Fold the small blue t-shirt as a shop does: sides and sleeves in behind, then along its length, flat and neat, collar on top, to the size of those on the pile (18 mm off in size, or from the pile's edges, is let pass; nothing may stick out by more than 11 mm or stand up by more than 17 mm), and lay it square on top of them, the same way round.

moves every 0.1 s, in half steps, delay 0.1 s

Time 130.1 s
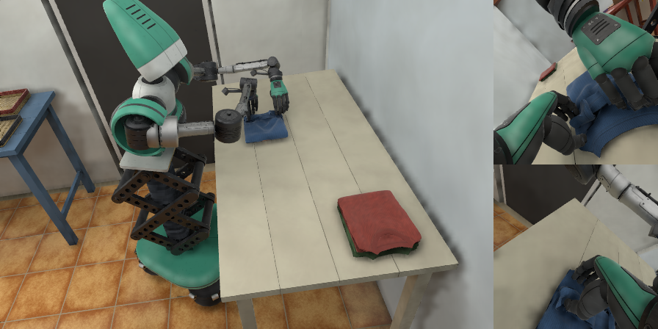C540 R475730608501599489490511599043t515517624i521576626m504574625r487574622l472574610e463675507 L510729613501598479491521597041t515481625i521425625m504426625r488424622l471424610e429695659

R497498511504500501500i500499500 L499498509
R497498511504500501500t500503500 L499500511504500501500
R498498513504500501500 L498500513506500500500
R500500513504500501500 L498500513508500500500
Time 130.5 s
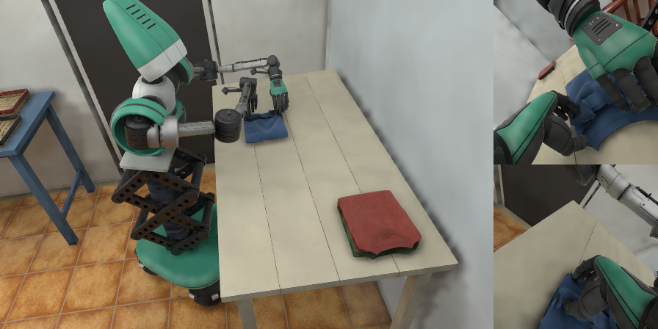C540 R474729611501600491490509599044t515517625i521576626m504576625r488576621l473578609e463676509 L509729615501598482490518598043t515482624i521424625m504424625r488424621l472421609e429694659

R498500515504500501500 L498500513509500501500
R497500518506500500500 L498500515511500501500
R498500520506500500500 L498500520513500500500e500484508
R498500520506500500500 L498500520513500500500
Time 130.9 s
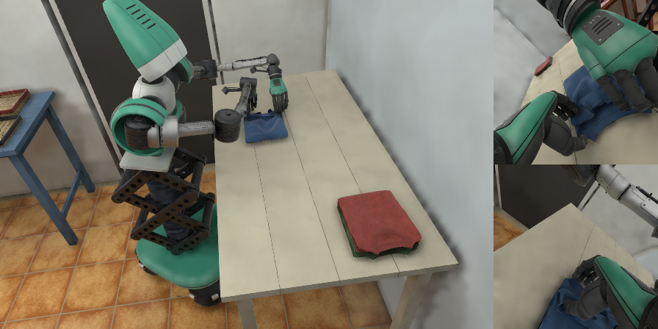C540 R474730614500600495490505599043t515518624i521576626m504576625r488576621l473578609e462677511 L509729619501599489490511599043t515482624i521424625m504424625r488424621l472421609e429692660

R498500521506500500500 L498500520511500503500
R496500522506500500500 L498502520511500503500
R498500520506500500500 L498500520511500501500
R497498518 L497498518
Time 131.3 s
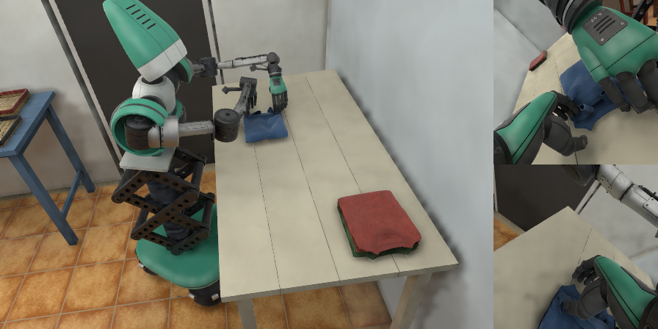C540 R474730619500600499490501599043t515518624i521576626m504576625r488576621l473578609e461678513 L509729623499600497490502599043t515482624i521424625m504424625r488424621l472421609e429690661

R498494515504500499500t499500500 L497496516
R498492513 L498494515
R499492511503500501500 L499492511502500499500
R498494507 L500492508
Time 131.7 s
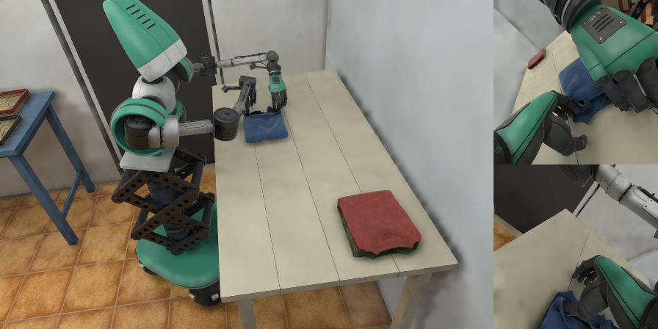C540 R473729622500600502490499599043t515518624i521576626m504576625r488576621l473578609e460678515 L508729627499600499490501600043t515482624i521424625m504424625r488424621l472421609e428689662

R499496503
Rt501500500
hold
R500500500
hold
Rt500498500i500502500m500503500r500503500l500503500 Lt500502500i500498500m500497500r500497500l500498500
R501496502t500492500i500508500m500508500r500508500l500506500 L498496501t500508500i500492500m500491500r500492500l501495500
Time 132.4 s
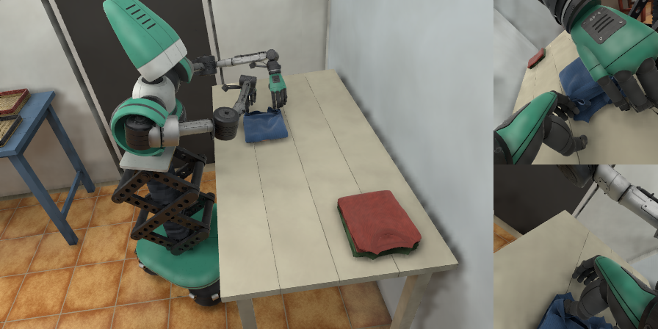C540 R473728623499600502490498599043t515518624i521576626m504576625r488576621l473578609e460678516 L508728627500600500490500600043t515482624i521424625m504424625r488424621l472421609e428688662

R499490504502500499500t500487500i500513500m500513500r500513500l500510500 L497492503503500501500t500513500i500487500m500487500r500487500l501491500
R500484506504500499500t500483500i500516500m500516500r500516500l500516497 L495484506504500501500t500517500i500484500m500484500r500484500l501488499
R499478504504500501500t500484500i500514500m500516500r500513500l500515496 L495478504506500500500t500516500i500487500m500485500r500486500l500488497
R503476501504500501500i500510500r500510500e505488494 L498476501506500500500i500490500r500490500l500492497
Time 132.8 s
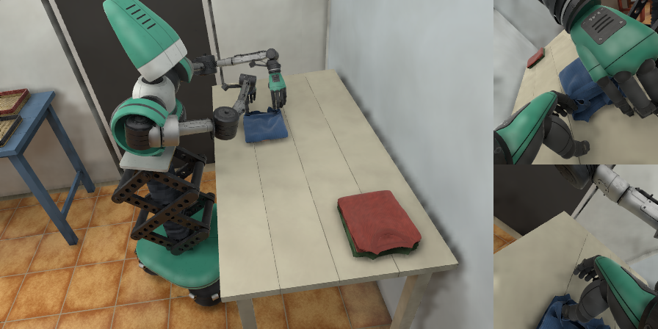C540 R473726624500600503490497599069t515505625i521589626m504589625r487590622l473590609e460678517 L508726628499600502490498600069t515495624i521411626m504411626r488410622l473411609e428687663

R503478497504500501500 L499476496506500500500l499493497
R507480487506500500500 L497478484507500502500
R509480476506502500500l499502499 L498478473507500502500
R511484469506502500500 L499482465506500500500
